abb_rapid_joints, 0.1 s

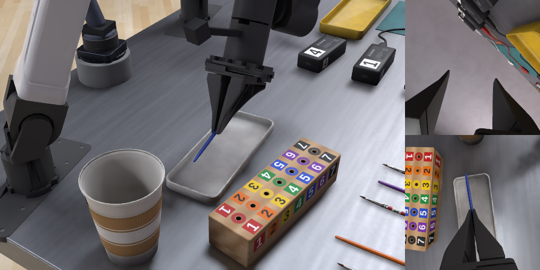R joints 46 25 98 81 108 -35, 286 -177 868, -4 -48 -88, -100 10 0, 4. L joints -26 -42 167 -21 50 23, 346 304 929, 95 -25 -17, 13 85 -51, 75. Camera 468 -694 1246, -30 75 -58, 93 36 -2
T_ROB_R: MoveAbsJ [45.6,24.5,98.1,80.5,107.7,-35.2], vmax, fine, tool0;
T_ROB_R: g_MoveTo 4.0;
T_ROB_L: MoveAbsJ [-26.2,-42.3,166.5,-21.3,50.0,22.7], vmax, fine, tool0;
T_ROB_L: g_MoveTo 75.0;

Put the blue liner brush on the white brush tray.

T_ROB_R: MoveAbsJ [45.7,26.5,97.1,79.0,106.7,-34.0], vmax, fine, tool0;
T_ROB_R: g_MoveTo 3.2;
